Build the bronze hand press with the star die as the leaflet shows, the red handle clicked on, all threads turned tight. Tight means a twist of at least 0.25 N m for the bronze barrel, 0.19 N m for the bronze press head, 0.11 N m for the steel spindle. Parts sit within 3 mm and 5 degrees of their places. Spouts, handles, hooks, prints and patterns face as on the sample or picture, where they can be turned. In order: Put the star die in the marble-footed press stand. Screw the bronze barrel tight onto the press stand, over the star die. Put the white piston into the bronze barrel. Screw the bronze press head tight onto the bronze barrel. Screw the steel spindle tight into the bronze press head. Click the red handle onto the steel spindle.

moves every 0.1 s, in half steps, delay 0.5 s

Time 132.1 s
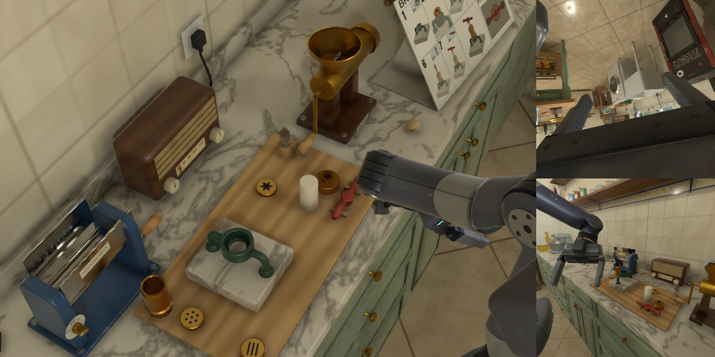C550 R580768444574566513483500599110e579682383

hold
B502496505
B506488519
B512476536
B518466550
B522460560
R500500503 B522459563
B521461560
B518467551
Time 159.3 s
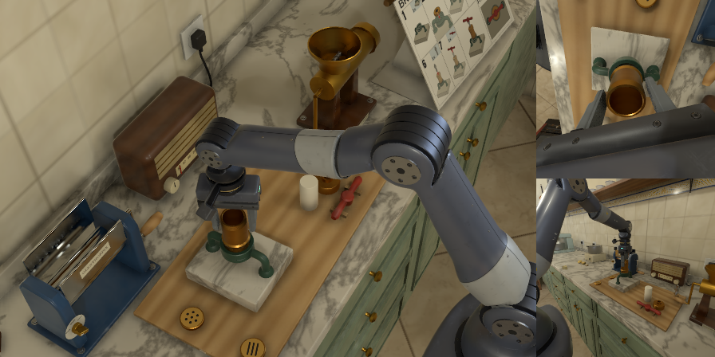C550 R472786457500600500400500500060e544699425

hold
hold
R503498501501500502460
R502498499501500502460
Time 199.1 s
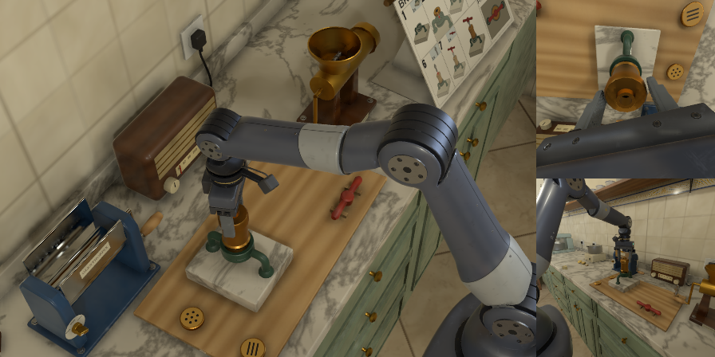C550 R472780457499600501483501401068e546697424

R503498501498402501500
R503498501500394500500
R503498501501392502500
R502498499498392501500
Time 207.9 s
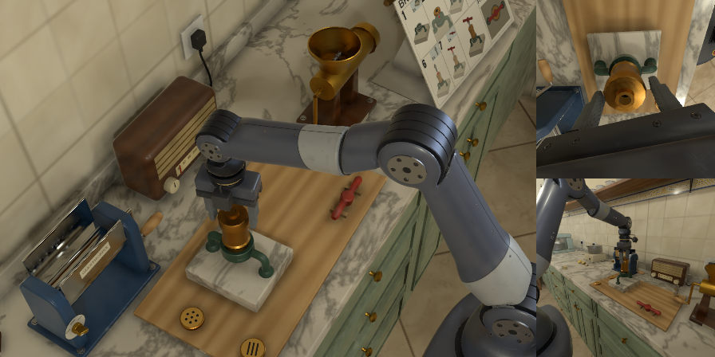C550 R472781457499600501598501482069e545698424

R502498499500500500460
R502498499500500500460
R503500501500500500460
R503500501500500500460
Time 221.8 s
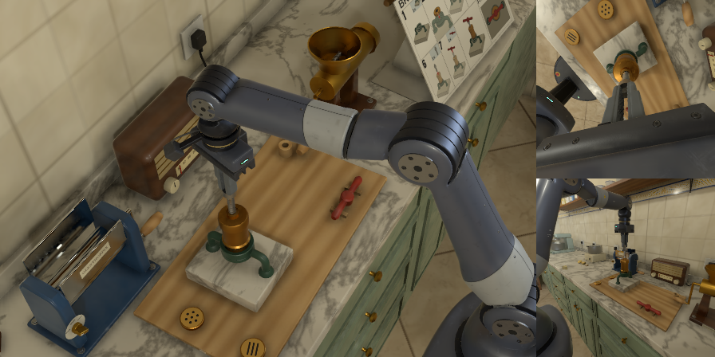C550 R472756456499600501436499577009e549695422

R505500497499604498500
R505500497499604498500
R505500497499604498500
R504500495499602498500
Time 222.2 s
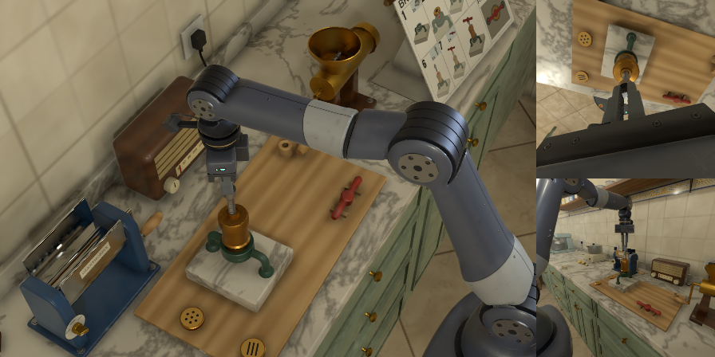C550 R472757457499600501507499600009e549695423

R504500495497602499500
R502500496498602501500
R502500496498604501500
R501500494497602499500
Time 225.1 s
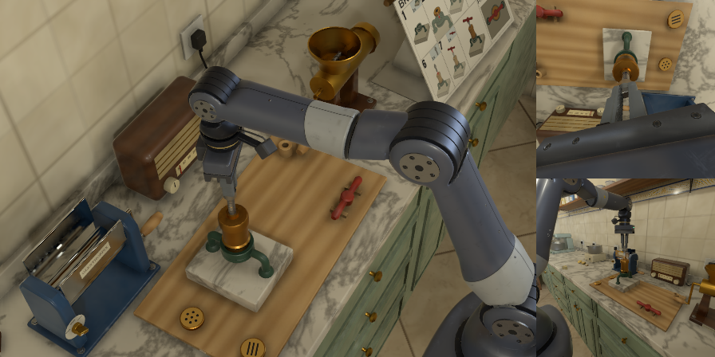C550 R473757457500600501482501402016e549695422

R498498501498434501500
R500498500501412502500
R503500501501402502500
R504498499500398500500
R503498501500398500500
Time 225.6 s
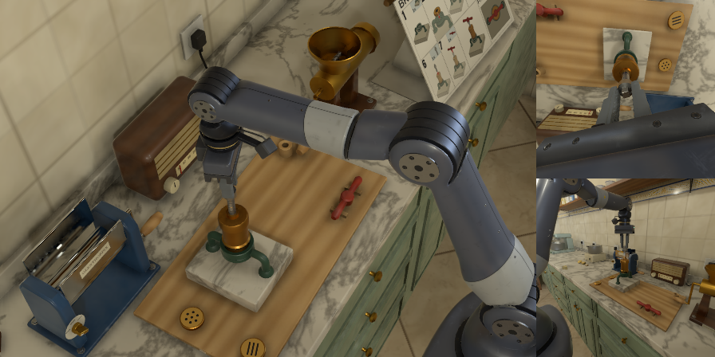C550 R472758457500600501487501401020e549695423

R502498499498398501500
R502500499498398501500
R503500501500396500500
R503498501500398500500
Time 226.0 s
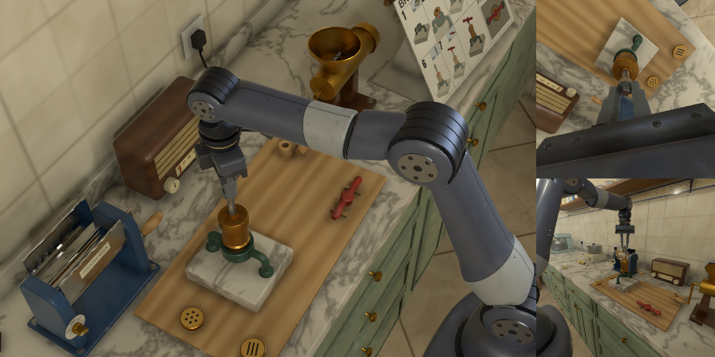C550 R472758457499600501546501411020e549695423

R503498501500398500500
R503498501501398502500
R503498501499398503500
R503498501498398501500
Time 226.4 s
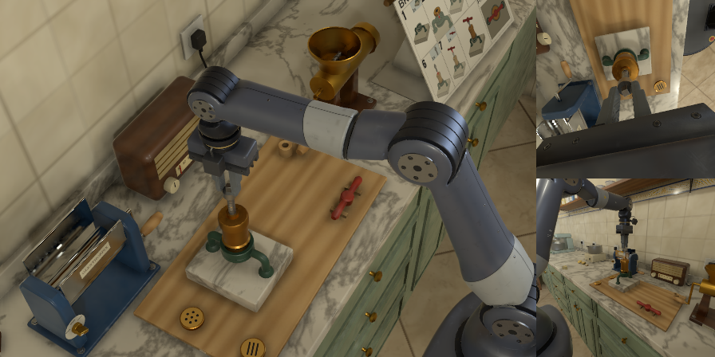C550 R472758457499600500595501470020e549695423

R503500501500396500500
R503500501500398500500
R502498499500396500500
R503498501500398500500
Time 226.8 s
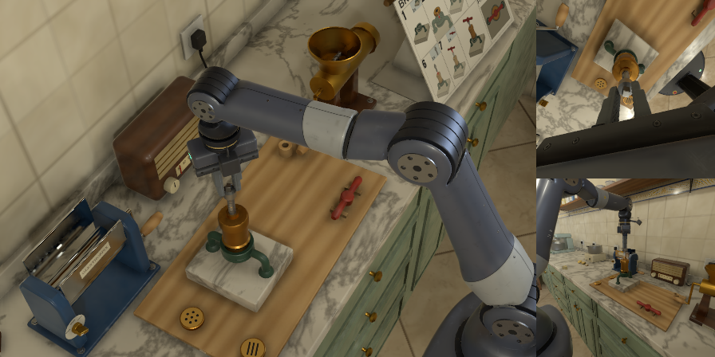C550 R472757457499600501585500553020e549695423

R503498501501398502500
R503498501501398502500
R503498501500398500500
R502498499500398500500
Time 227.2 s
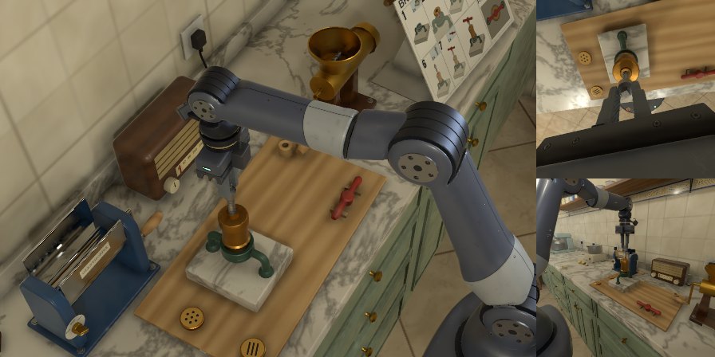C550 R472758457499600500532500595020e549695423

R502500499500396500500
R504498499500408500500
R503498501500430500500
R503498501498456501500
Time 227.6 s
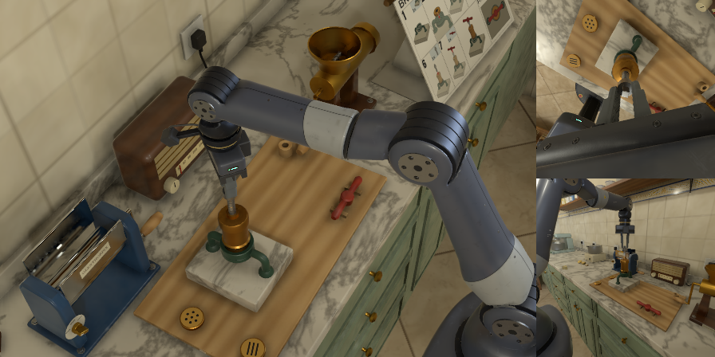C550 R472757457499600501456499590020e549695423

R503500501498482501500
hold
R503498501501500502480
hold
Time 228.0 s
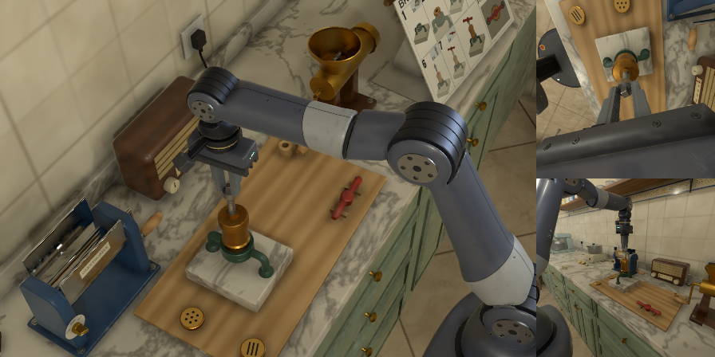C550 R472758457500600501407499536020e549695423

hold
hold
hold
R502498499500516500500
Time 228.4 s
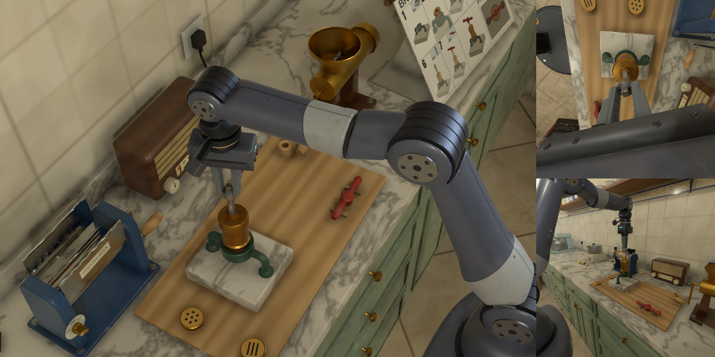C550 R472758457499600500401499517020e549695423

R502498499500538500500
R502498499500564500500
R502500499499586498500
R502500499499598498500
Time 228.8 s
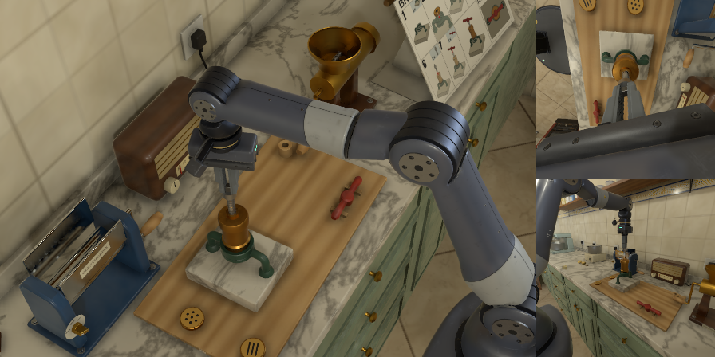C550 R472758457499600500401499517009e549695423

R502500499500602500500
R502500499500602500500
R502500499499602498500
R502500499499604498500
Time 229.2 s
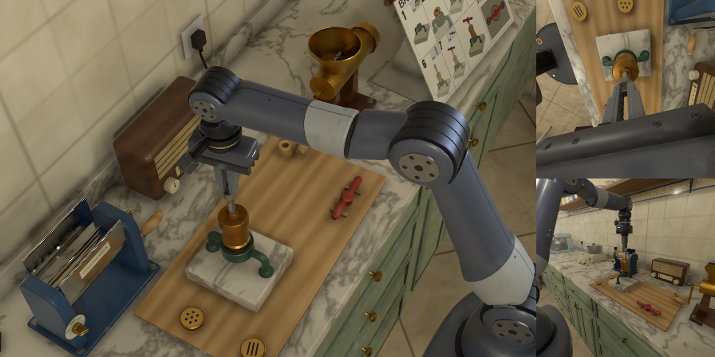C550 R472758457499600501414499551009e549695423

R502500499499604498500
R502500499500602500500
R502500499500604500500
R502500499499602498500
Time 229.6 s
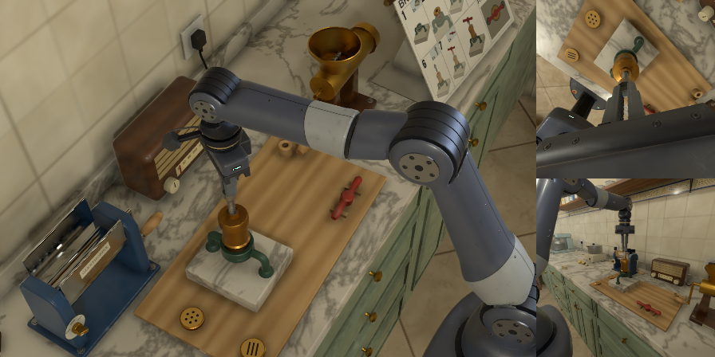C550 R472758457499600501464499593009e549695422

R502500499499602498500
R502500499500602500500
R502500499500602500500
R503500501500602500500
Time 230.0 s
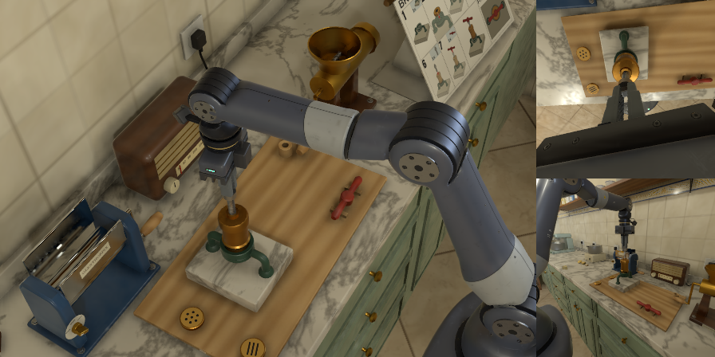C550 R472758457499600501541500591009e549695422

R503500501500602500500
R503500501500604500500
R502500499500604500500
R502500499500602500500
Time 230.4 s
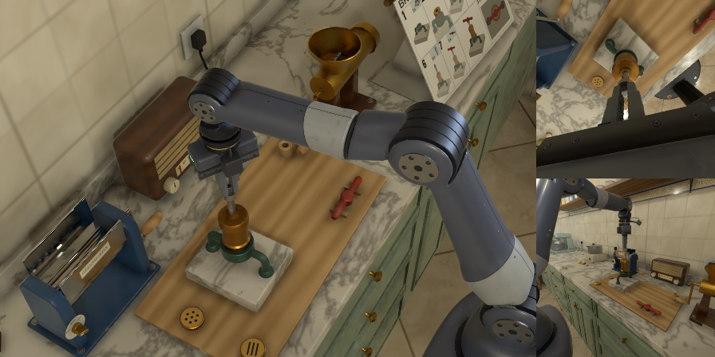C550 R472758457499600501593500537009e549695422

R502500499500602500500
R503500501500604500500
R503500501498602501500
R502500499500590500500
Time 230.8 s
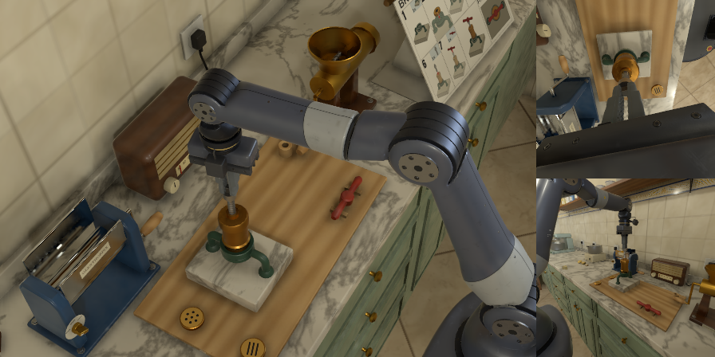C550 R472758457499600501592501460009e549695422

R502500499499572498500
R503498501498546501500
hold
R502498499500504500500
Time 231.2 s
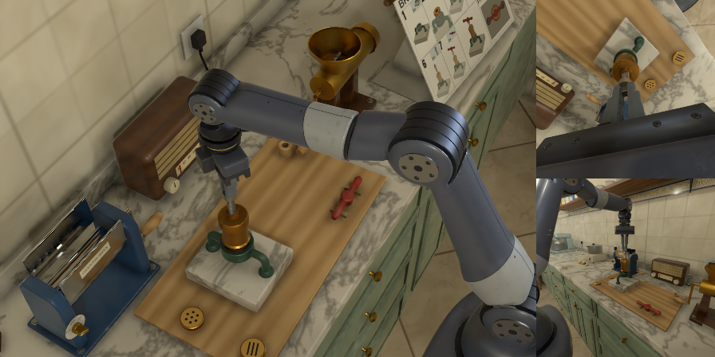C550 R472759457499600501537501407009e549695422

hold
R502498499500500500511
hold
hold
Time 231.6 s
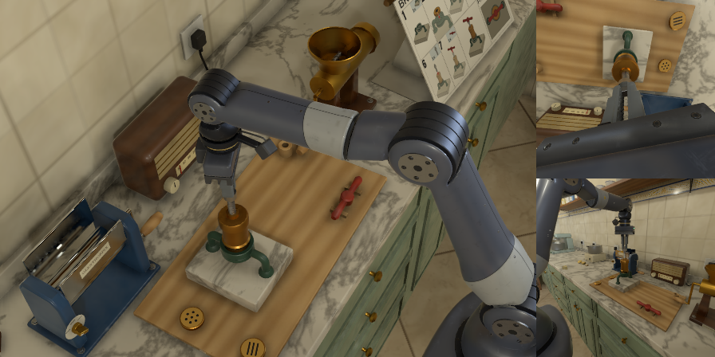C550 R472759457499600501483501401009e549695423

hold
hold
R503500501498484501500
R503500501498462501500
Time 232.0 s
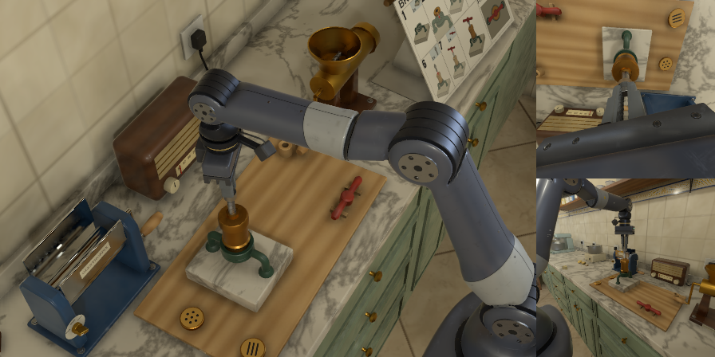C550 R472759457499600501483501402014e549695422

R503498501500436500500
R503498501500414500500
R503498501500402500500
R503498501501398502500
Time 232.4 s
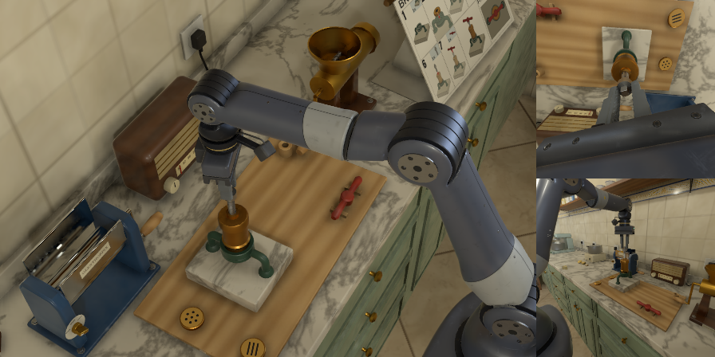C550 R472759456499600501484501401020e549695422

R503498501501398502500
R503498501500398500500
R503498501500398500500
R503500501498396501500
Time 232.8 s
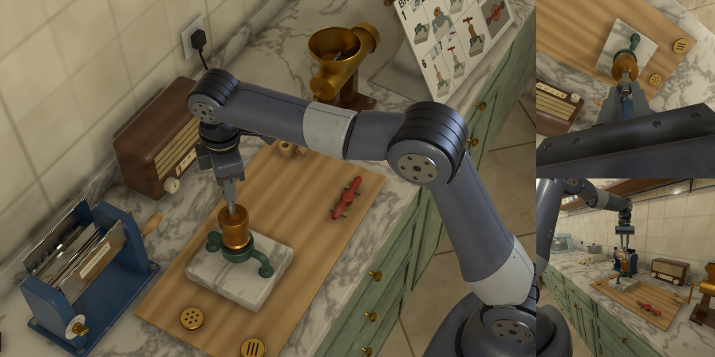C550 R472759457499600500537500407020e549695423

R503500501498396501500
R503498501500398500500
R502498499500398500500
R502498499500398500500
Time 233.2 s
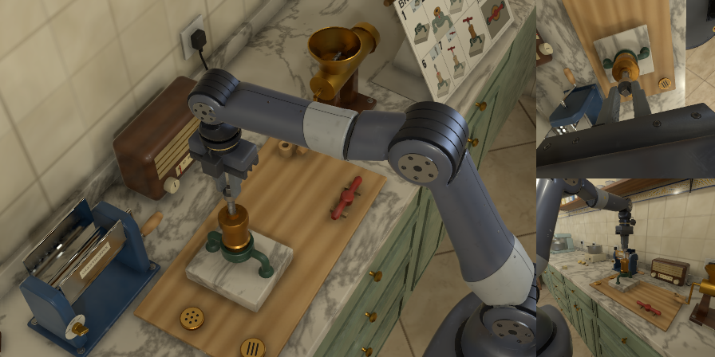C550 R472759457499600501591501459020e549695423

R503498501500398500500
R503498501501398502500
R503500501501398502500
R504498499500398500500
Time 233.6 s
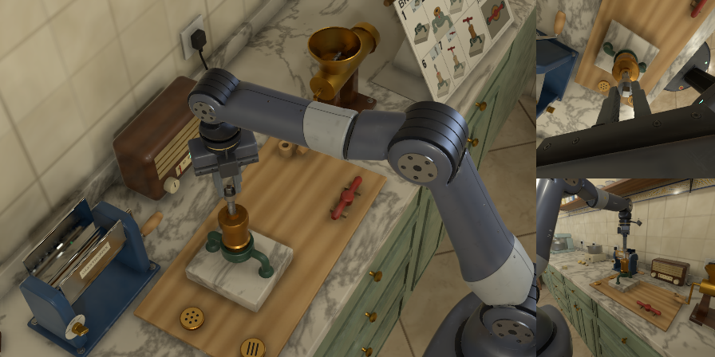C550 R472759457499600500593501536020e549695423

R503498501500398500500
R503498501498398501500
R502500499500398500500
R503500501500398500500
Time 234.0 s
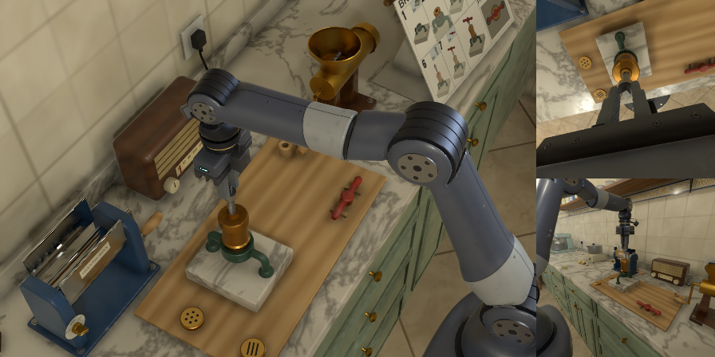C550 R472759457499600501532499595020e549695423

R503498501500398500500
R503498501500396500500
R502498499500408500500
R502498499498428501500
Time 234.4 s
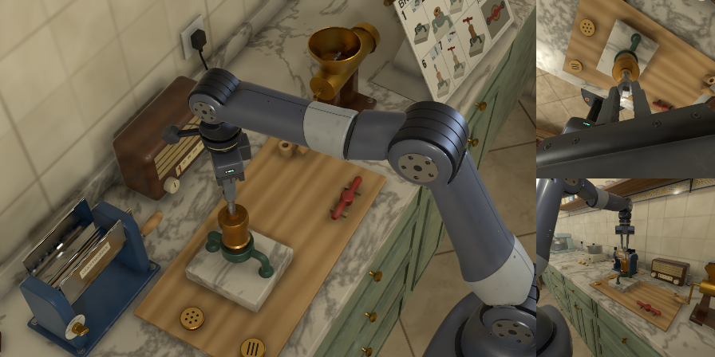C550 R472759457499600500466499594020e549695423

R503498501499454503500
R503498501501482502500
hold
R503500501500500500480
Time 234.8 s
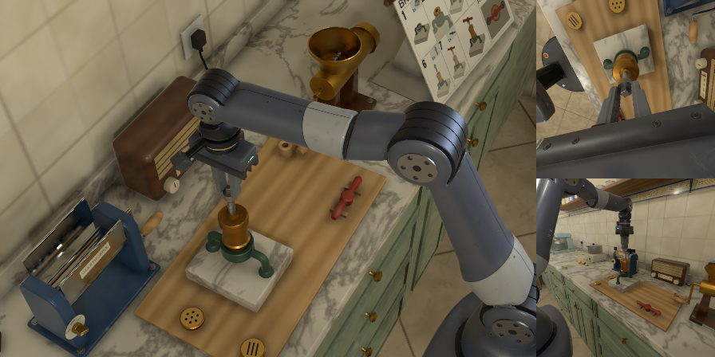C550 R472759457500600501410499544020e549695423

hold
hold
hold
hold
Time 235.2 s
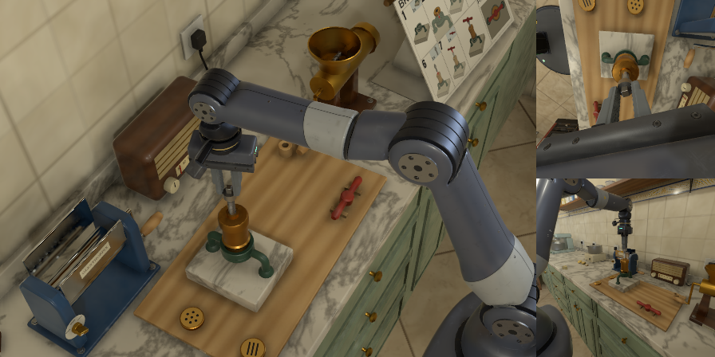C550 R472759457499600501401499517020e549695423

R502498499500516500500
R502498499500538500500
R503498501500564500500
R503498501500588500500
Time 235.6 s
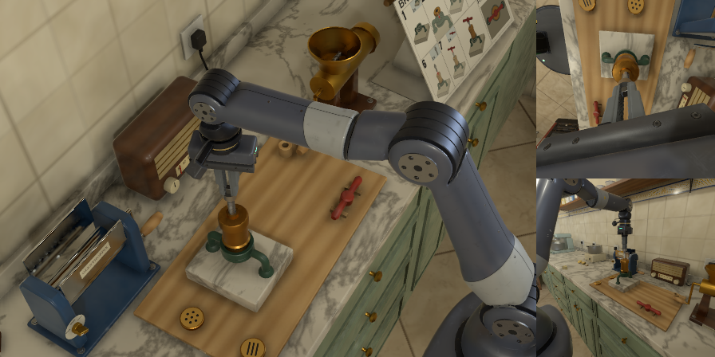C550 R472759457499600501401499517009e549695423

R503498501500598500500
R503498501500602500500
R502498499499604498500
R502498499499602498500
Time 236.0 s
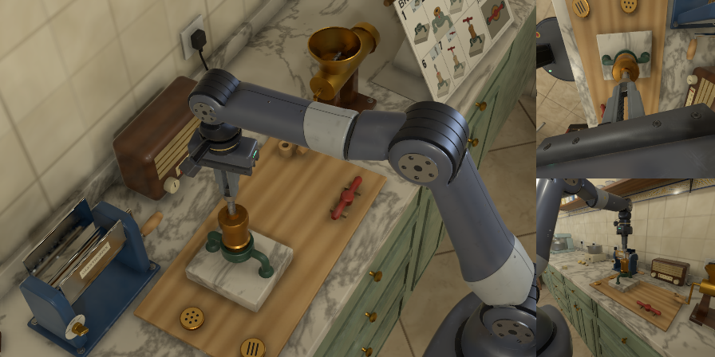C550 R472759457499600501410499543009e549695423

R503498501500602500500
R503500501500602500500
R503500501499604498500
R502500499499604498500
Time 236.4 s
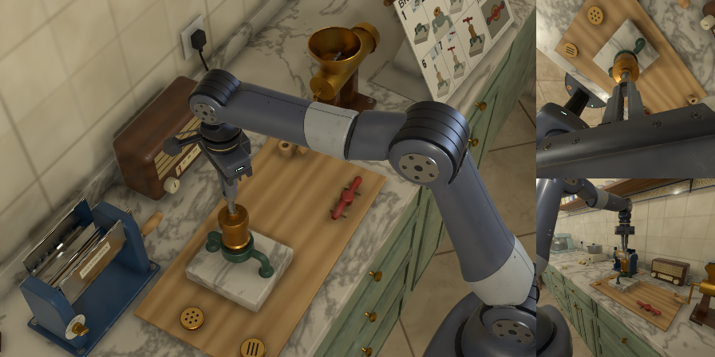C550 R472759457499600501465499594009e549695423

R502500499500602500500
R502498499500602500500
R502498499499602498500
R502498499500602500500
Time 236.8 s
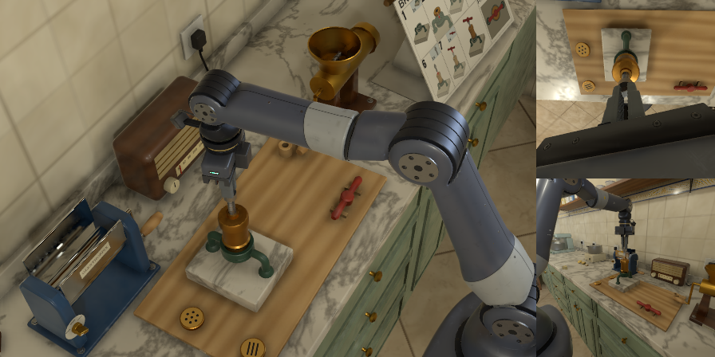C550 R472759457499600501531500595009e549695423

R502500499500604500500
R502500499500604500500
R502500499500604500500
R502498499500604500500
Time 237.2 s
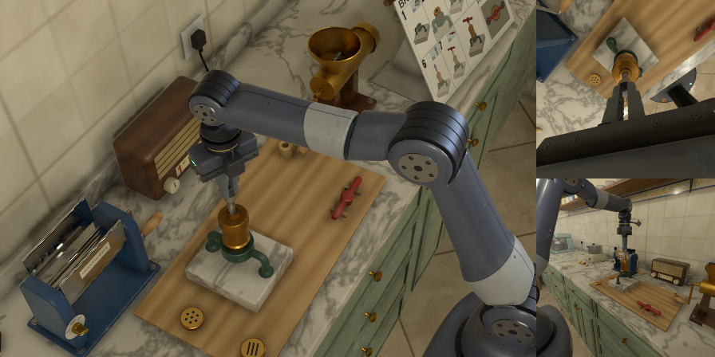C550 R472759457499600501589500546009e549695423

R502498499500602500500
R502498499500602500500
R502498499500602500500
R502500499500602500500
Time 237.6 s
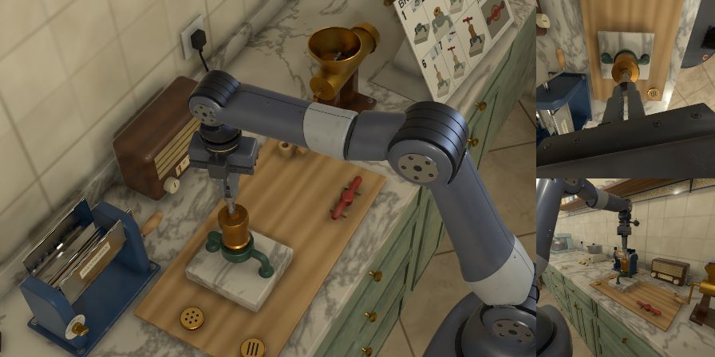C550 R472759457499600501595501469009e549695423

R502498499500590500500
R502498499500572500500
R502498499500546500500
hold
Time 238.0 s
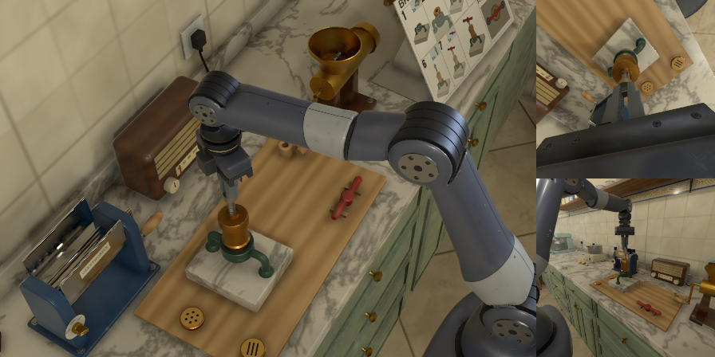C550 R472760457499600501538501407009e549695423

R502498499498504501500
hold
R502498499500500500511
hold
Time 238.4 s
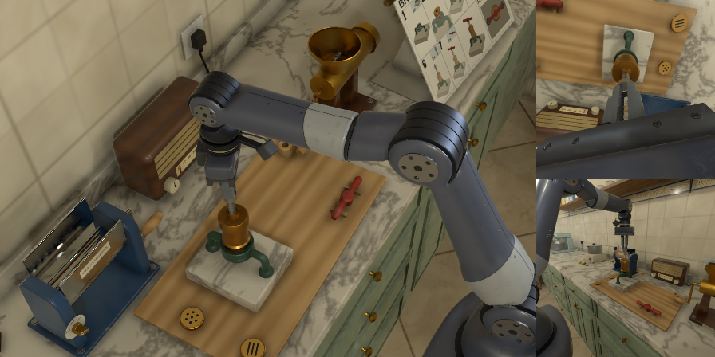C550 R472760457499600501487501401009e549695422

hold
hold
hold
R503498501500484500500
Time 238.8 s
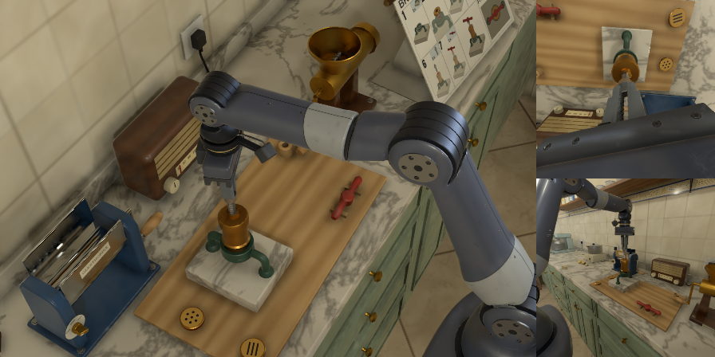C550 R472760457499600501483501402010e549695423

R503498501500460500500
R503500501498436501500
R503500501498414501500
R503498501500402500500
R503498501500398500500
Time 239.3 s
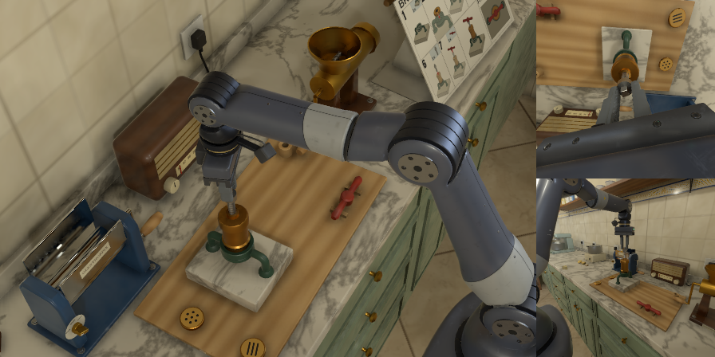C550 R472760456499600501483501402020e549695422

R503498501500396500500
R503498501501396502500
R502498499501398502500
R503498501500398500500
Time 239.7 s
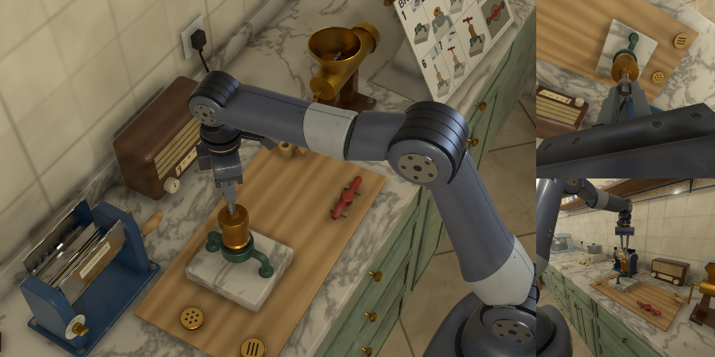C550 R472760457499600500528500404020e549695423

R503500501500398500500
R503500501498398501500
R502498499498398501500
R503498501500396500500
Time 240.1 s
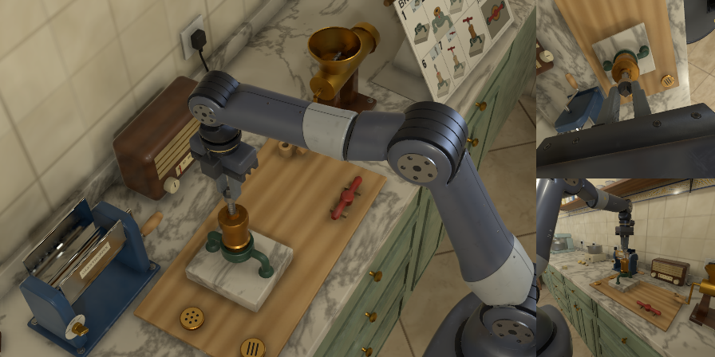C550 R472760457499600501588501452020e549695423

R503498501500396500500
R503498501500398500500
R503498501500398500500
R503500501501398502500
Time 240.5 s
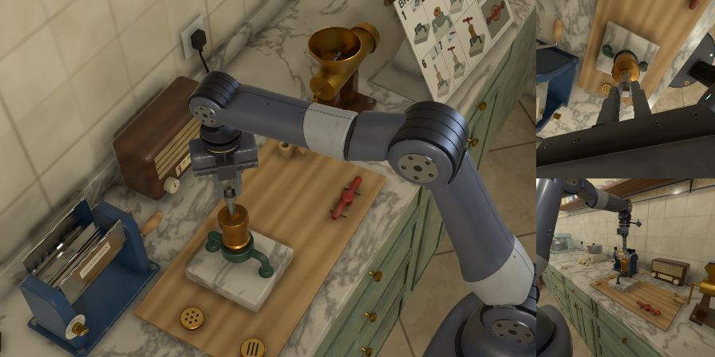C550 R472760457499600500593501536020e549695423

R502500499501398502500
R502498499500398500500
R503498501500398500500
R503498501500398500500
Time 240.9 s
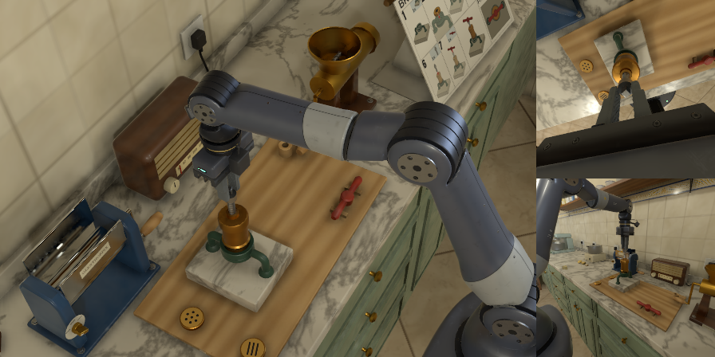C550 R472760457499600500549500587020e549695423

R503498501500396500500
R503498501500398500500
R503498501498410501500
R503498501498430501500
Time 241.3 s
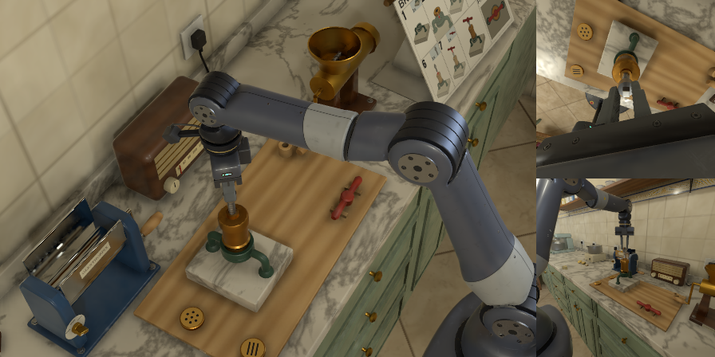C550 R472760457499600501474499596020e549695423

R503500501500456500500
R503500501501482502500
R502498499501496502500
R503498501500500500480
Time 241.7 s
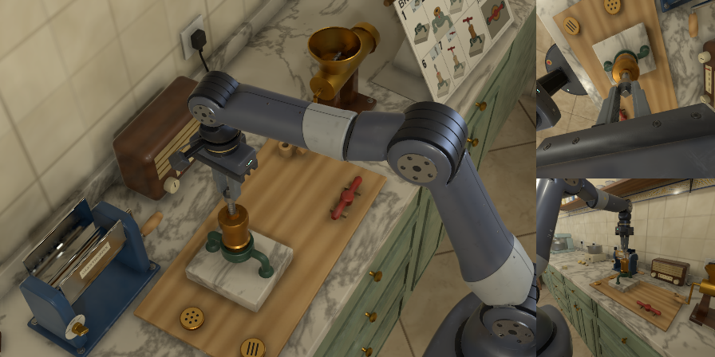C550 R472760457500600501414499550020e548695423

R503498501
hold
hold
hold
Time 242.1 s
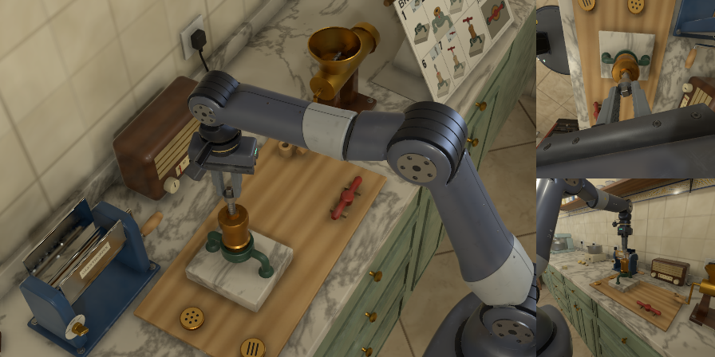C550 R472760457499600500401499517020e549695423

R502498499500514500500
R502498499500538500500
R502498499500564500500
R502498499500586500500
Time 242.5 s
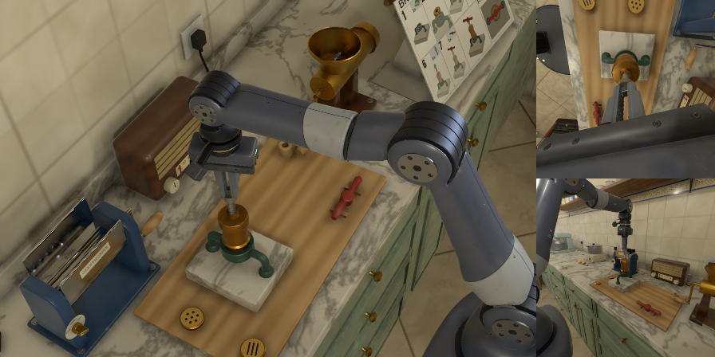C550 R472760457499600500401499517009e549695423

R502498499500600500500
R502498499500602500500
R502498499500602500500
R503498501500604500500
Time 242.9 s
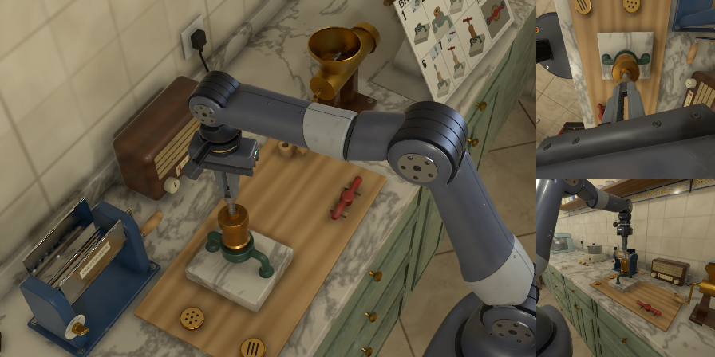C550 R472760457499600500405499530009e549695423

R503498501499602498500
R502498499499602498500
R502498499500602500500
R502498499500602500500
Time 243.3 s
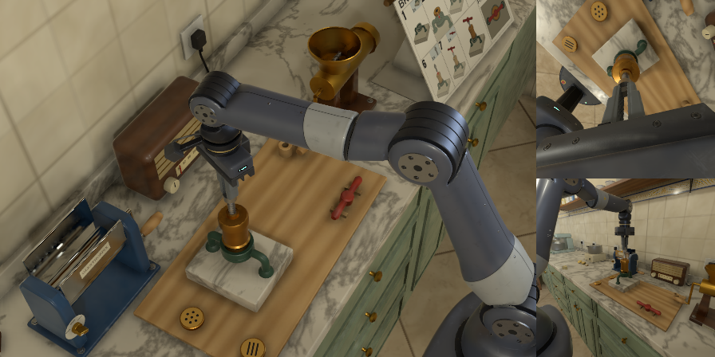C550 R472760457499600501447499585009e549695423

R502498499499602498500
R502498499499604498500
R502498499500602500500
R503498501500602500500
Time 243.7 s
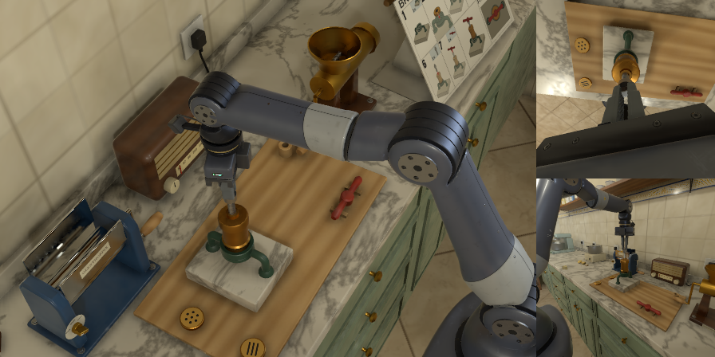C550 R472760457499600501522500597009e549695423

R503498501500602500500
R503498501500602500500
R502498499500604500500
R502498499500604500500
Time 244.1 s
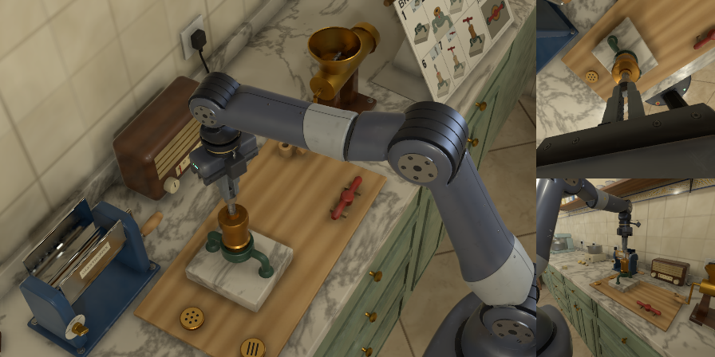C550 R472760457499600501584500554009e549695423

R503498501500602500500
R503498501500602500500
R503498501500602500500
R502498499500602500500
